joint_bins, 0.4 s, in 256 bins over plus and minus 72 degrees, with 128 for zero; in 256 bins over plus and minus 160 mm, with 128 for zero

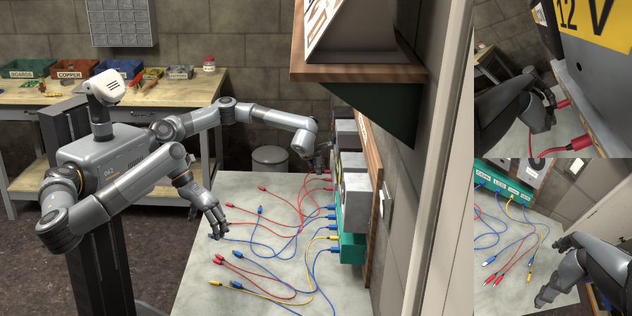R joints 79 59 -48 113 -113 95 -115, 498 -53 204, 1 0 -100, 100 0 1, 96, tips 17 -13 122, 29 106 123, 6 107 125, -18 107 121. L joints 53 89 -55 75 -124 91 -56, 542 611 78, 29 16 -94, 47 -88 0, 0, tips 14 -42 107, 24 -53 109, 6 -45 63, -14 -43 57. Torso joints 566. Base. Camera 1253 -963 1002, -52 73 -45, 82 57 -3

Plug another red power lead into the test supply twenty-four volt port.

128 128 128 128 128 128 128 255 128 128 128 128 128 128 128 128 128 128 128 128 128 128 128 128 128 127 128 0 128 128 128 128 128 128 128 128 128 128 128 128 128 128 128 128
